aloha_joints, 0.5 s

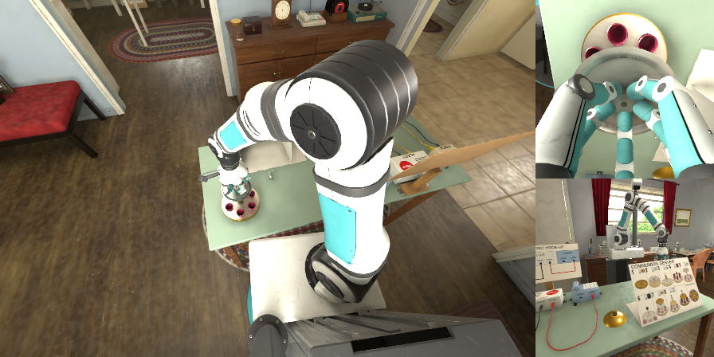R joints -37 16 124 0 40 75, 401 256 165, 0 0 -100, 79 -62 0, 20, tips 0 -19 146, 16 -5 145, 10 14 146, -10 15 146, -17 -6 146. Torso joints 685. Base. Camera 10 180 836, 52 -6 -85, -12 -99 0
[-0.642, 0.275, 2.165, 0.001, 0.699, 1.306, 0.13, 0.000, -0.019, 0.146, 0.016, -0.005, 0.145, 0.010, 0.014, 0.146, -0.010, 0.015, 0.146, -0.017, -0.006, 0.146, 0.685, 0.000, 0.000, 0.000]

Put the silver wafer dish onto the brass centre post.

[-0.640, 0.300, 2.168, 0.000, 0.671, 1.296, 0.04, 0.000, -0.004, 0.137, 0.001, 0.001, 0.136, -0.001, -0.002, 0.135, -0.001, -0.005, 0.133, 0.002, 0.001, 0.134, 0.685, 0.000, 0.000, 0.000]
